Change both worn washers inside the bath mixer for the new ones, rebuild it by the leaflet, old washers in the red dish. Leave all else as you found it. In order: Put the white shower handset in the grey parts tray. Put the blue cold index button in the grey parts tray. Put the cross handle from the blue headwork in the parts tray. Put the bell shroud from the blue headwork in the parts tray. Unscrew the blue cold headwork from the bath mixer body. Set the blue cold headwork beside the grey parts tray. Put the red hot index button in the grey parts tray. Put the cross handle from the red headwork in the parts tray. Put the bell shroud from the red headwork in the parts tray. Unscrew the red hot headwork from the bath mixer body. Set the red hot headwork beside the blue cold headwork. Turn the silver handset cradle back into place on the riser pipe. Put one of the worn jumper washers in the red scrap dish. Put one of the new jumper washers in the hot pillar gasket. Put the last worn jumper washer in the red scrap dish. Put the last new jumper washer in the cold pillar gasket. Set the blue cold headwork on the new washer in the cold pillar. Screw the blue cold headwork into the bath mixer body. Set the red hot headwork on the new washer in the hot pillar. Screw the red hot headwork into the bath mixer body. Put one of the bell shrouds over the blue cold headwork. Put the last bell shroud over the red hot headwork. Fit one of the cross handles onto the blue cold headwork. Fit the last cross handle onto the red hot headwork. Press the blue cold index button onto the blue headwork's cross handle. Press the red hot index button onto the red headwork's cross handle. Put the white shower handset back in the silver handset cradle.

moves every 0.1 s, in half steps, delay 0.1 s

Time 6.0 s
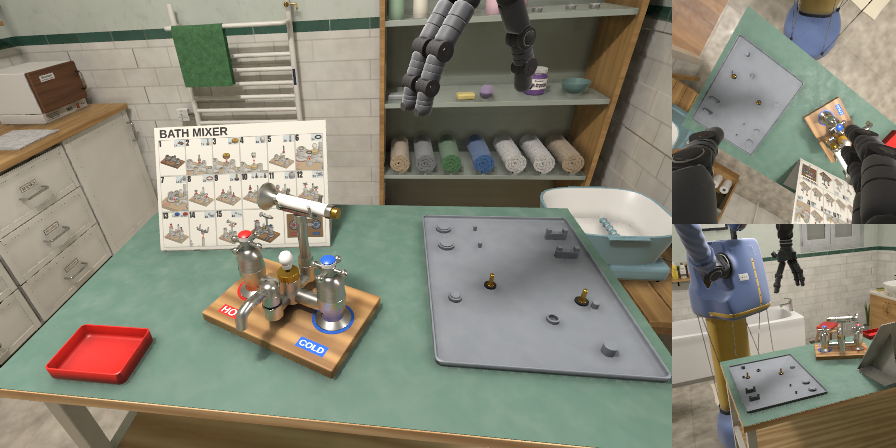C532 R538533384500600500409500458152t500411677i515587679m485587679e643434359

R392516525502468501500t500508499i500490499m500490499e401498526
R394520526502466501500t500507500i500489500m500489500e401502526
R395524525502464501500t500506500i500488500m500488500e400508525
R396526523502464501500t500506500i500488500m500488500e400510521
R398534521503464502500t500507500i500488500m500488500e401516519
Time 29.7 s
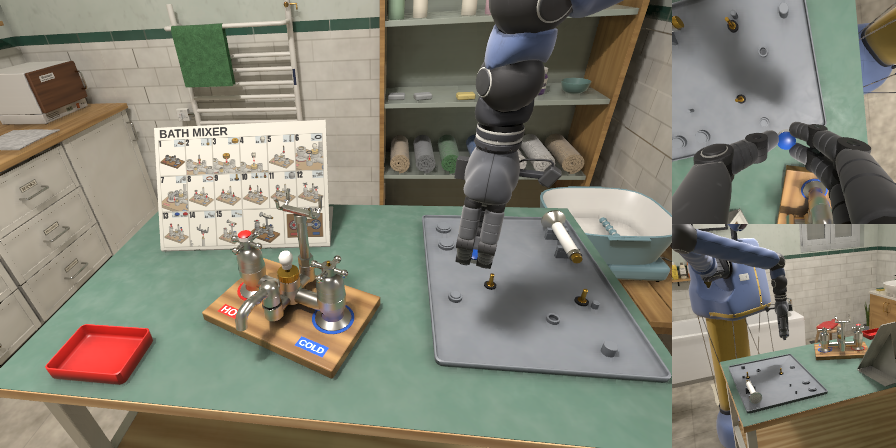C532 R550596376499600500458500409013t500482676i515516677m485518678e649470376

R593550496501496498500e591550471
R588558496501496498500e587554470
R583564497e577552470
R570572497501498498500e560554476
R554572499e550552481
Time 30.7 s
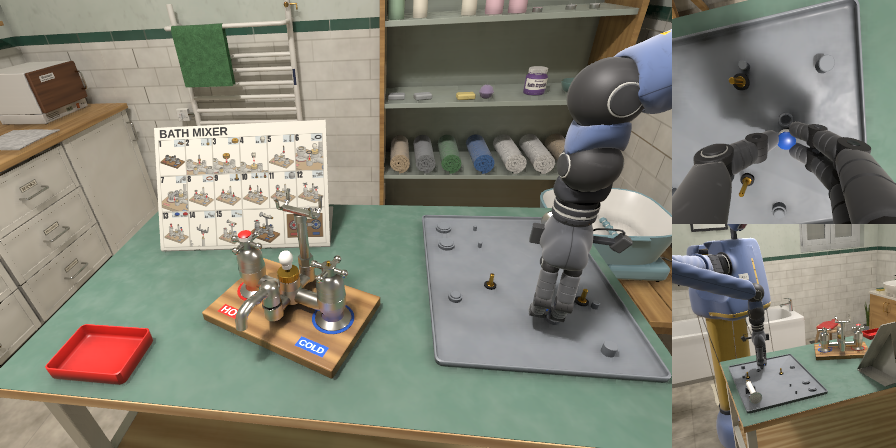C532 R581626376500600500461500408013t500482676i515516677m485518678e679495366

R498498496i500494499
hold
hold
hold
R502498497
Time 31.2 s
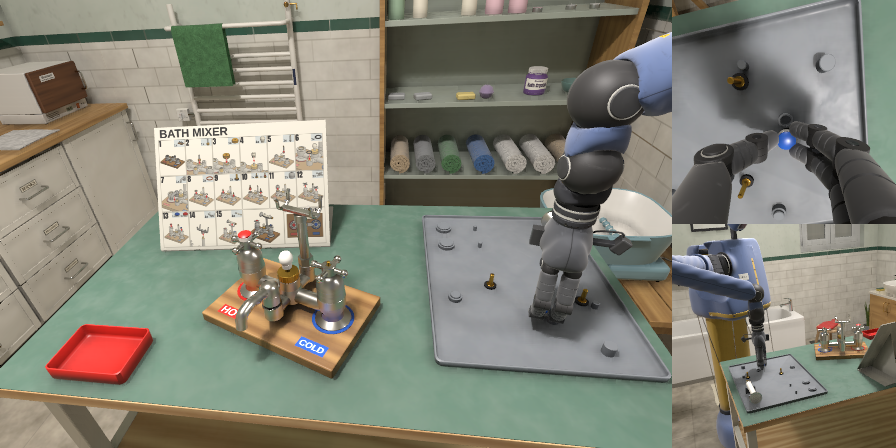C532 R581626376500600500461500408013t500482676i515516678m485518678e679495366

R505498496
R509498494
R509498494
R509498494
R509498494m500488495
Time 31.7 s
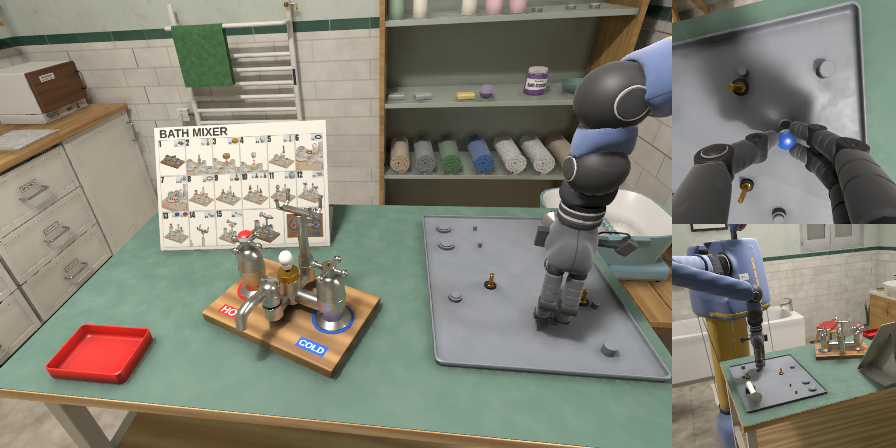C532 R583626375500600500461500408013t500482676i515516678m485518678e681496365

R509498494
R509500494
R508502496
R506502495
R503502495
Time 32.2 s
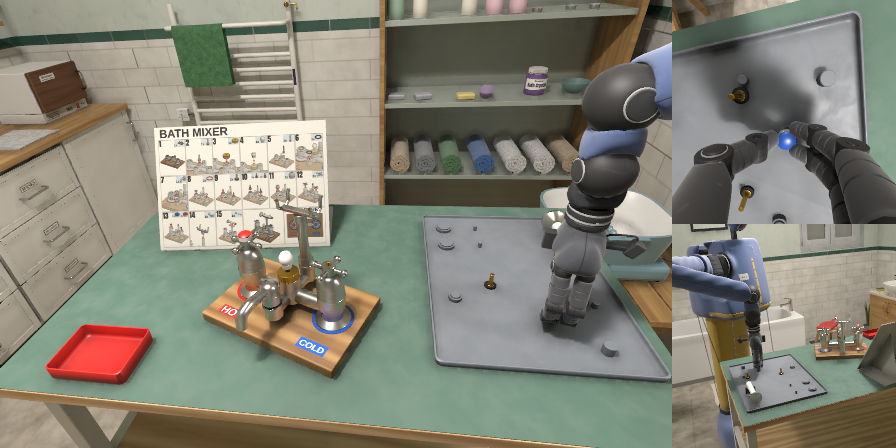C532 R586627374500600500461500408013t500482676i515516678m485518678e683497363

R502504497
R501504496
R499504497
R499502497
R499502497
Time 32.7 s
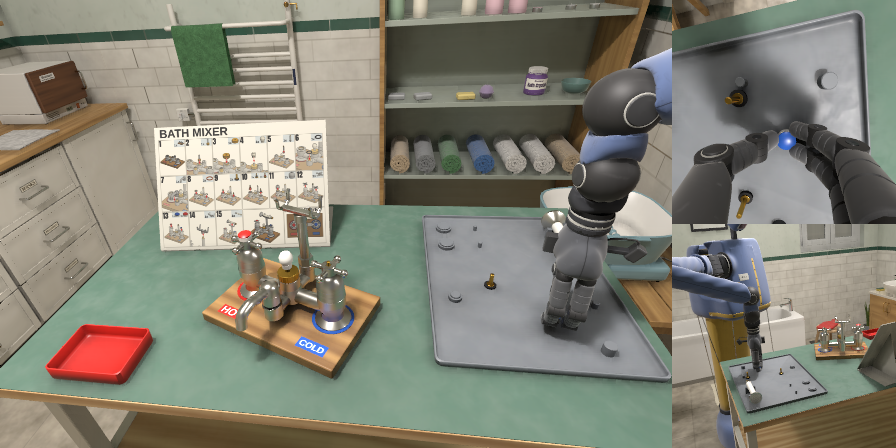C532 R586629374500600500461500408013t500482676i515516677m485518678e684498363

R499496497
hold
hold
R498498499
hold
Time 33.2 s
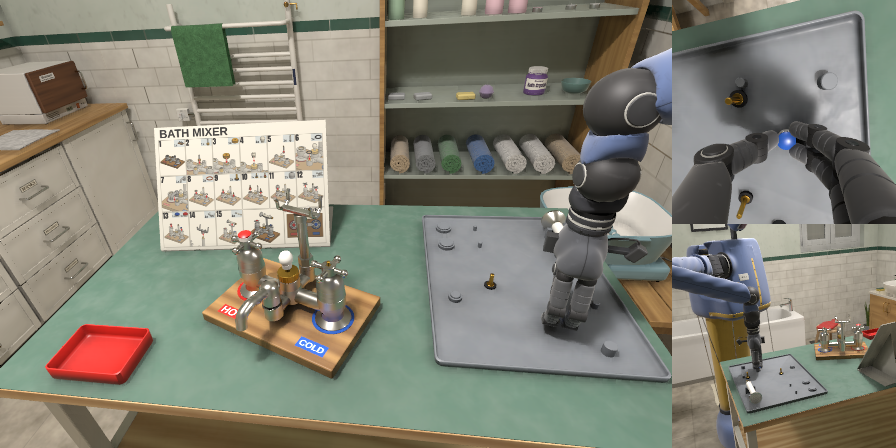C532 R586629374500600500461500408013t500482676i515516678m485518677e684498362

hold
Rt500506498i500497499m500494498
Rt500501500i500499500m500499500
Rt500498500i500502500m500501500
Rt500497500i500503500m500502500
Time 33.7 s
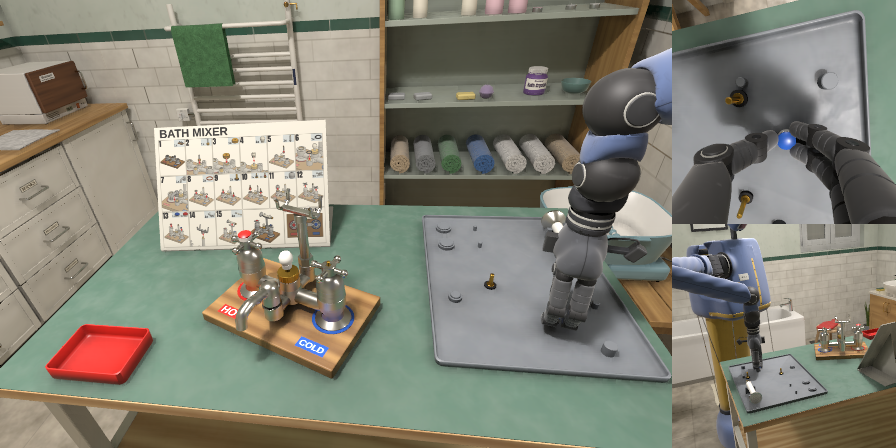C532 R586629374500600500461500408014t500481676i515516678m485519678e684498363

Rt500497500i500504500m500504500
Rt500496500i500507500m500505500
Rt500496500m500505500
Rm500502500
hold
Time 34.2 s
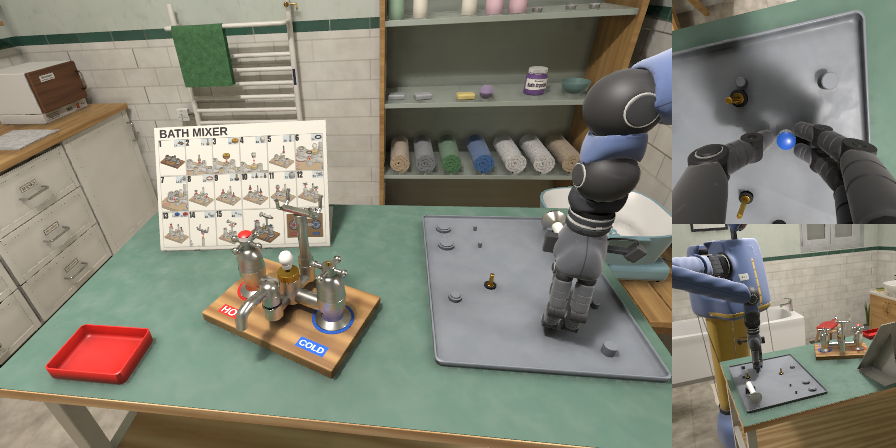C532 R586629374500600500461500408025t500476676i515523678m485524678e684498363

hold
R495482497
R490458498
R471436497498504499500
R443426497498512499500e462460523
R421428498498520499500e439450535
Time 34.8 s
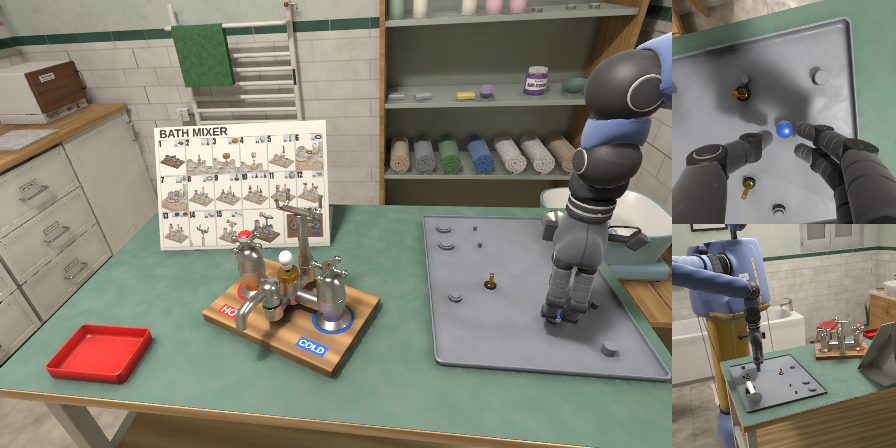C532 R584621374500600500460500408028t500474676i515524678m485525678e683495363

R410434500500526500500e424456540
R405440500500530500500e419458539
R403444499500532500500
R401448499499534502500
R401454499499536502500
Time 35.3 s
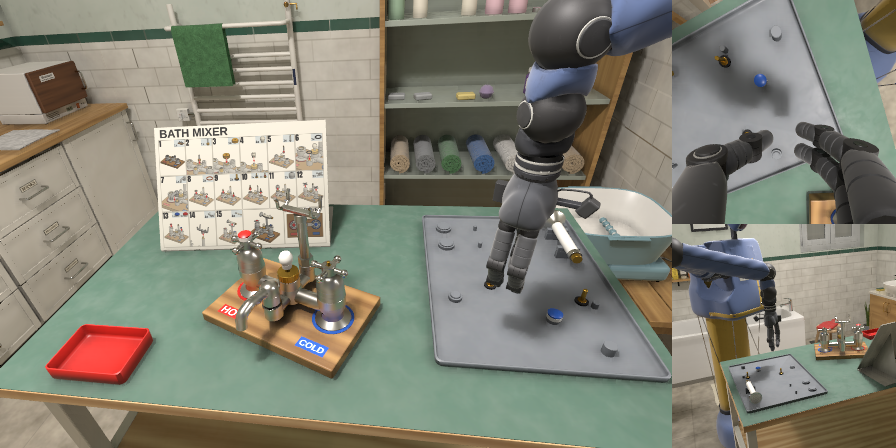C532 R563606374500600500441500419028t500474676i515524678m485525678e661481374

R401456499500536500500e409468529
R399458498500534500500e407468525
R396460499499534502500e407454515
R395462497499534502500e399446508
R393462499502532501500e402460508
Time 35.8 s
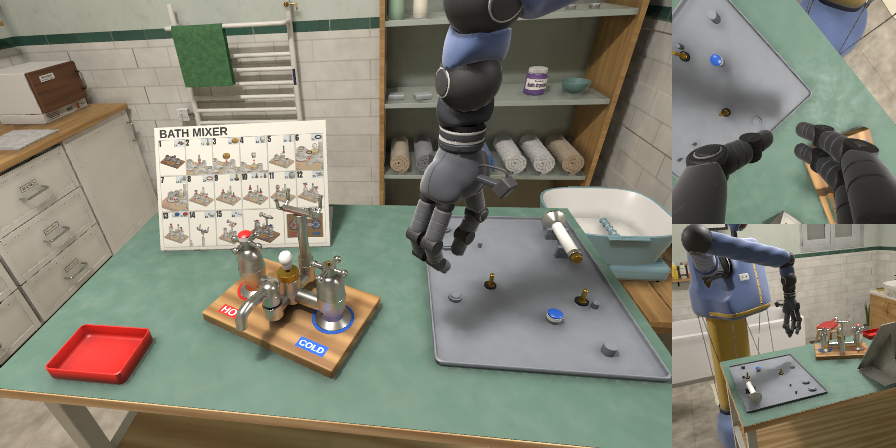C532 R532593375500600500416500446028t500474676i515524678m485525678e634471381

R393468499502530501500e405480510
R395474500499528502500e408492509
R395478500499524502500e408496507
R396486499502516501500e409500505
R402496498502506501500e410508503
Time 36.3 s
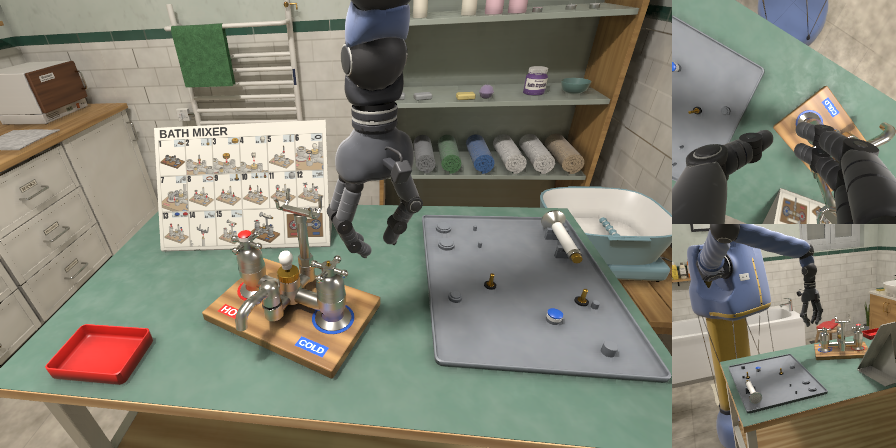C532 R503586376501600499404500471028t500474676i515524678m485525678e605463383

R419508497e429514504
R448516498
R475518497
R492516497
R497508498
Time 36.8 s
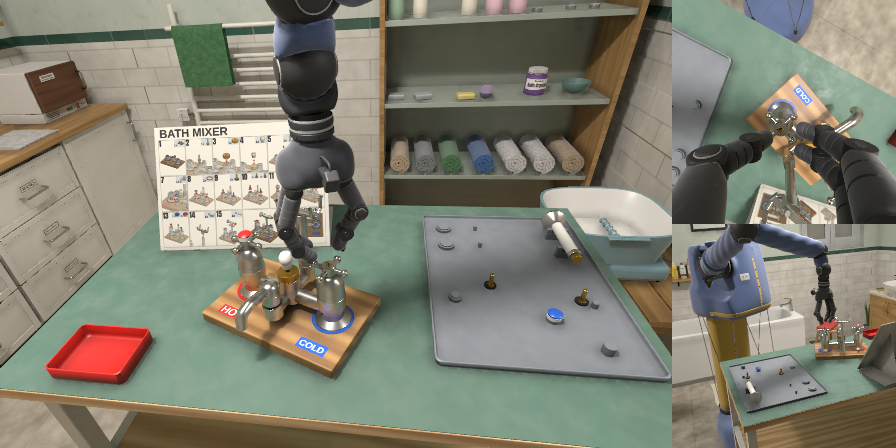C532 R485589376501600499403501474028t500474676i515524678m485525678e588466384

R498502496
hold
hold
hold
R499518497t500491500i500509500m500508500
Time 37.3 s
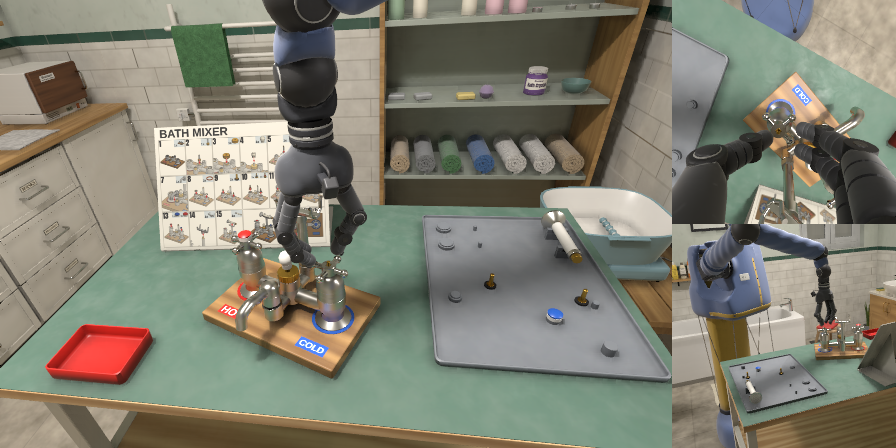C532 R485590375500600500404500474028t500474676i515524678m485525678e587467384

R499536497t500489500i500511500m500510500
R499538497
R498528499
R499520497e499512504
R499512497
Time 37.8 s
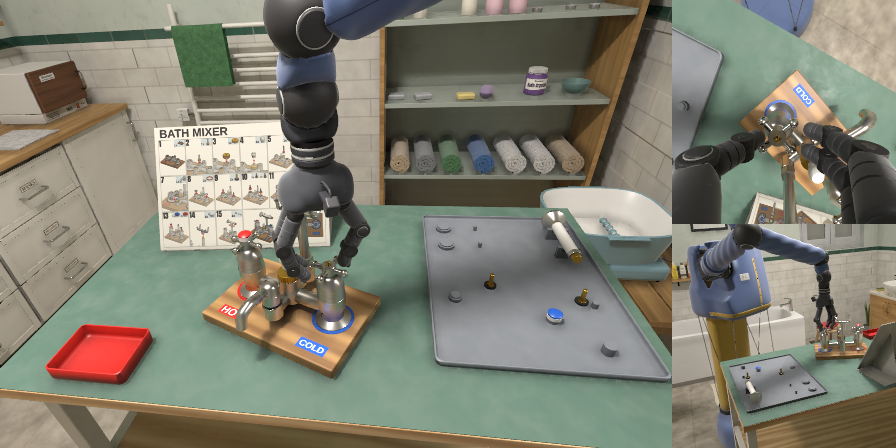C532 R485598376500600499404500474048t500464677i515535678m485534678e586472386

R499504497
hold
hold
hold
Rt500508500i500492500m500492500
Rt500512500i500489500m500488500
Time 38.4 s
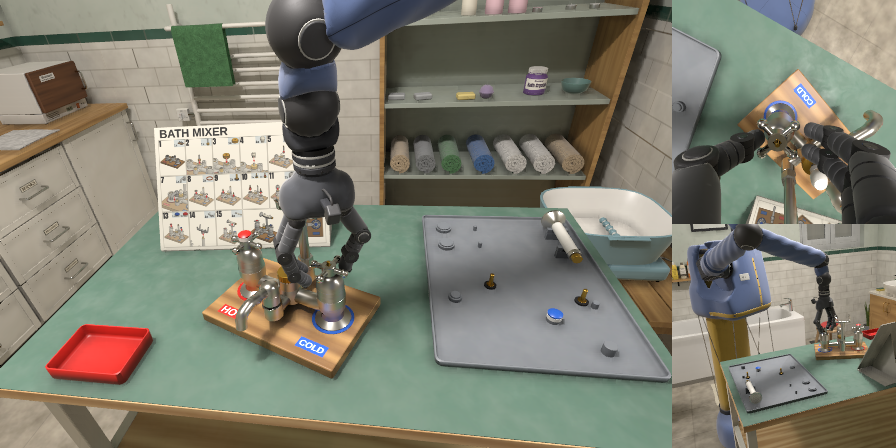C532 R485600376500600500404500474049t500464677i515535678m485535678e586472386

R501496498t500512500i500489500m500488500
Rt500501500i500498500m500498500
Rt500503498m500498498
Rt500507497i500495498m500495498
Rt500510497i500493498m500493498
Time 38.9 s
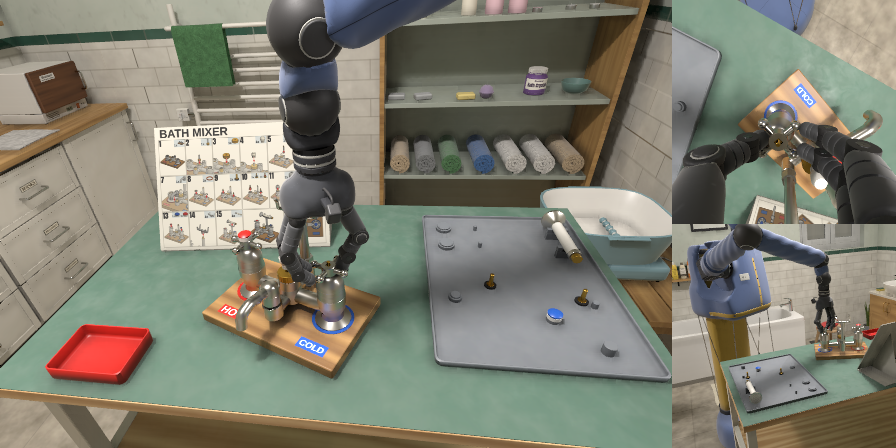C532 R485600376500600500404500474036t500470677i515529678m485528678e586472386

Rt500509497m500493498
R497494498t500510497i500492498m500492498
R497488498
R499484497
R499482497
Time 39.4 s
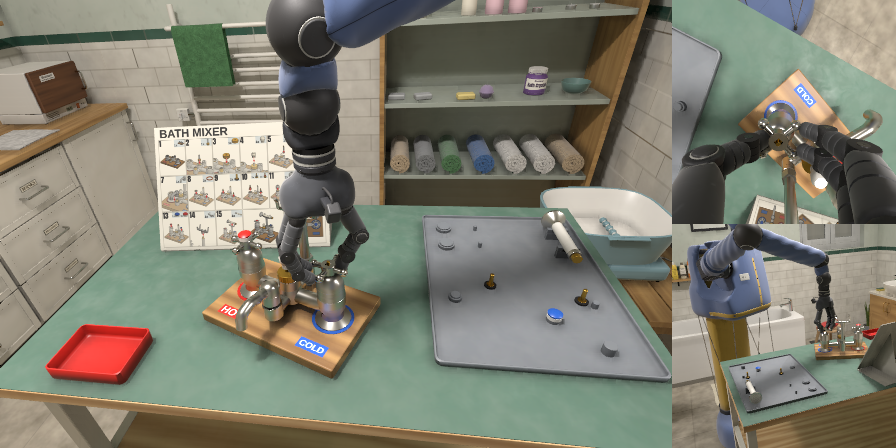C532 R485599376500600500404500474034t500471676i515528678m485528678e586472386

R499484497
R499484497
R498482496
R498476496
R509468501
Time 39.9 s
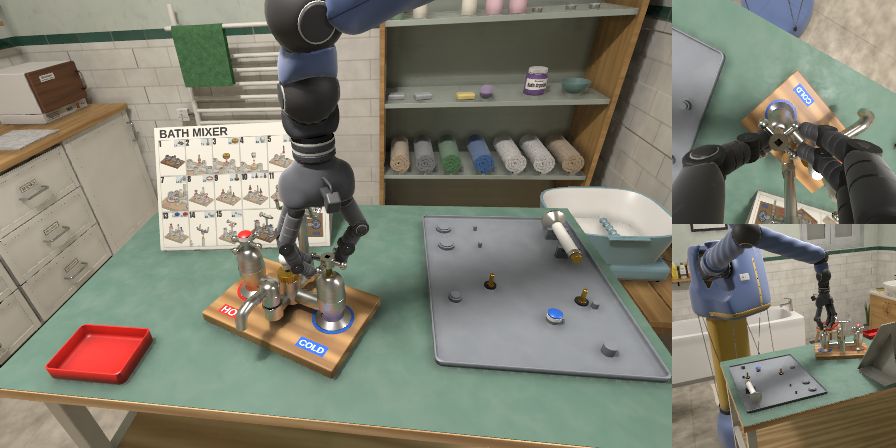C532 R485595376500600500404500474034t500471676i515528678m485528678e587470385

R524454507e532474493
R548454519500492500500e553474493
R574466534500478500500e579478494
R588484549500470500500e588490496
R591496555501466498500e586498496
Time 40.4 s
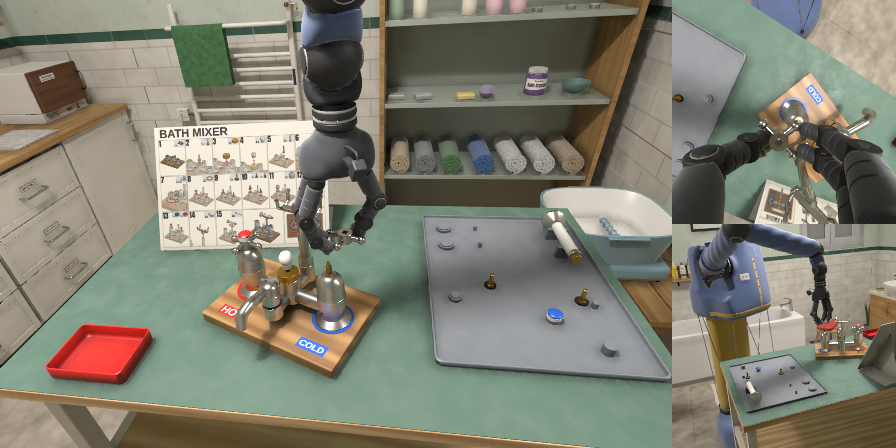C532 R495586380500600500406500466034t500471676i515528678m485528678e599463384

R586504562501462498500e578506496
R582510564501460498500e572506494
R580514568501458498500e563508493
R575516571501456498500e555510494
R570522575501456498500e546516498
